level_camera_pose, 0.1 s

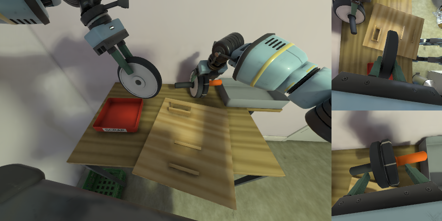R 190 317 496, -6 87 50, 99 -1 12, 99. L -112 179 345, 45 89 -10, -24 1 -97, 28. Base. Head 12 49. Camera 1160, 0 75 66, 100 0 0
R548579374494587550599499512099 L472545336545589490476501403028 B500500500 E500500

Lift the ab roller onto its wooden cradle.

R548581375495587550599499512059 L472545336545589490476501403000 E499500
